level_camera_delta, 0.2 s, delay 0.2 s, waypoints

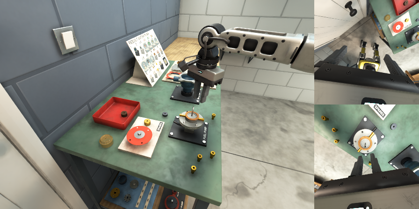R 157 297 455, 1 100 1, -56 0 83, 23. L -267 3 163, 0 100 0, 91 0 42, 110. Base. Head -25 36. Camera 460, 0 59 81, 100 0 0

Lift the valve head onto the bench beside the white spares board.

R480542488499500500500 L500499499 B500500500 E502498
